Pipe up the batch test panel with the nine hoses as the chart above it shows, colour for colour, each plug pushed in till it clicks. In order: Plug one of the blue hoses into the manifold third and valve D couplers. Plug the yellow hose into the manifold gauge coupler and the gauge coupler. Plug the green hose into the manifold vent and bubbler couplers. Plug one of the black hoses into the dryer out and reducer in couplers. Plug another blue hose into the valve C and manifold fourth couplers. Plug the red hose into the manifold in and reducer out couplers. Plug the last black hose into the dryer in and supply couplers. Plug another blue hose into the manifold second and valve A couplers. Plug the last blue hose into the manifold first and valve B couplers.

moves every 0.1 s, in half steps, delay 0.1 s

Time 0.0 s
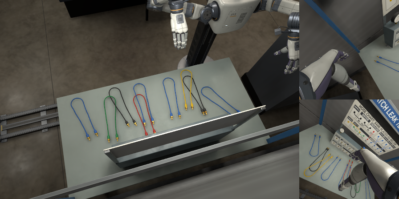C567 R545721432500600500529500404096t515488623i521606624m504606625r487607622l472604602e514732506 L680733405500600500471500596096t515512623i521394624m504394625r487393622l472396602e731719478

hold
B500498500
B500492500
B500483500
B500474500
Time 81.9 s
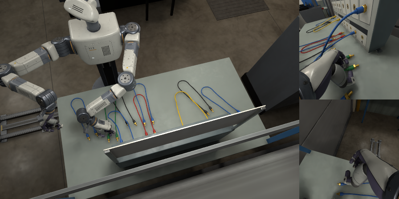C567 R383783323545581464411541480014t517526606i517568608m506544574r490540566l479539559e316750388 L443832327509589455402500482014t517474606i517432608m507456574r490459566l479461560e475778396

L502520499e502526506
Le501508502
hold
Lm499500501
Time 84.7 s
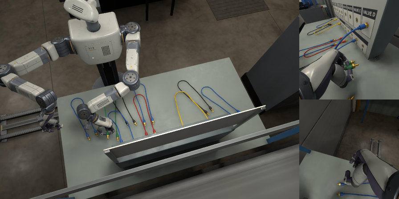C567 R383784323546581464411541480014t517526606i517568608m506544574r490540566l479539559e316750388 L446819329506587451402497482002t518467606i518443609m506456564r490459557l479459552e483772396

L522404546477498509500t501487492i504519487r499498500e565410517
L521406550478498510500t501485491i504520486e557396525
L521406550478500510500t501483489i505522484e550384536
L522404548478500510500t502481488i506523482e542382544
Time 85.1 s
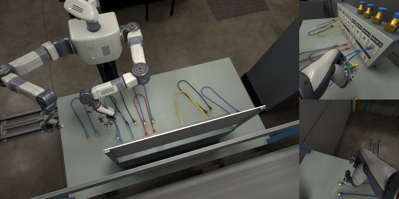C567 R384784323545581464411541480014t517526606i517568608m506544574r490540566l479539559e316750388 L450798338501578437402487483003t518467606i518443609m506455563r490457556l478458550e497754399

L522404548478500510500e534384555
L522406548477500509500e530384566
L522406548477498509500e528398569
L520406546478498510500e533428563
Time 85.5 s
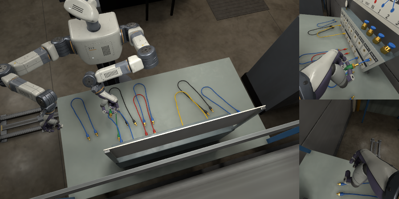C567 R384784323545581464411541480014t517526606i517568608m506544574r490540566l479539559e316750388 L455777348495565424403478487002t518467606i518443609m506455563r490457556l478458550e505729411

L519406544478500510500t501482489i505522484e533442563
L518404541477500509500t501484491i505520486r500500499e526438569
L510400535478500504500t501487492i504519487e513442565
L502398529480500497500t500491495i503516490m500499499e496438566
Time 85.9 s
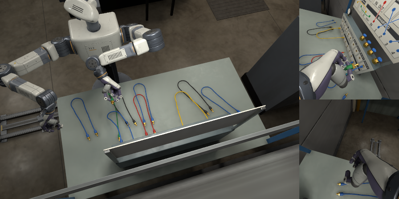C567 R384784323545581464411541480014t517526606i517568608m506544574r490540566l479539559e316750388 L459756357491551414405469491002t518467606i518443609m506455563r490457556l478458550e511714425

L498396521479500493500t500493496i503514492e487444562
L496396516479500493500e488456551
L496396514479500493500t501490494i503516489e489468543
L496396516479500493500t501488493i504518488m500500501e488472539
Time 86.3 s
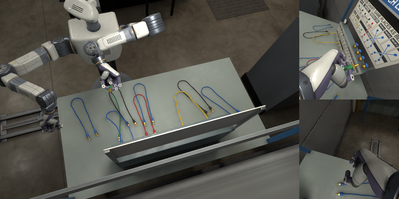C567 R383784323545581464411541480014t517526606i517568608m506544574r490540566l479539559e316750388 L459733362492537408405471496003t518467607i518443609m506454562r490457555l478458550e510703438

L494396516479500493500t501486492i504520486e488476539
L494394516479500493500t502484490i505521484e488476537
L494396516479500493500t502482489i505523482
L496398516478500496500t502481488i505524481
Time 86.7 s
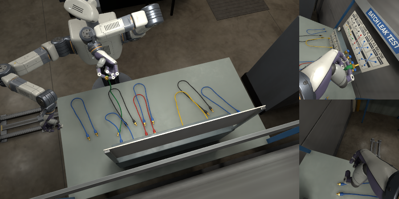C567 R384784323545581464411541480014t517526606i517568608m506544574r490540566l479539559e316750388 L458710365494523403403475500003t518467606i519443609m506454563r490457555l478458550e508697446

L497416511482500497500
L498436509489500497500e492494509
L499460504493500498500i505523482e496498501
L500480500e496500499
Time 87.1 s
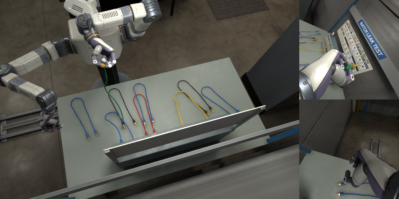C567 R384784323545581464411541480014t517526606i517568608m506544574r490540566l479539559e316750388 L457691368494512401403478503003t518467606i519443609m506454563r490457555l478458550e506694451

L499486498
L498486501
L499486502
L500486500
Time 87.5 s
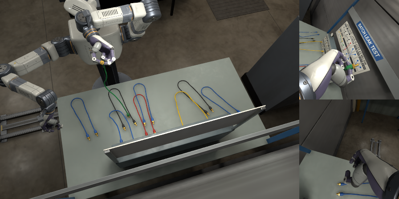C567 R383784323545581464411541480014t517526606i517568608m506544574r490540566l479539559e316750388 L457687368494510401403478503003t518467606i519443609m506454563r490457555l478458550e505694451

L502486499
L500486500
L500486500
L500486500
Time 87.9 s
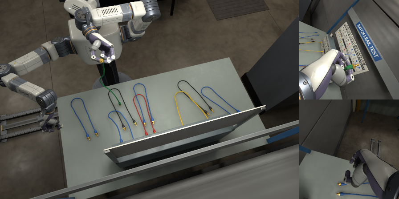C567 R384784323545581464411541480014t517526606i517568608m506544574r490540566l479539559e316750388 L457684368494510401403478503003t518467606i519443609m506454563r490457555l478458550e504694451

L500478500
L500466500
L500452500
L500444500
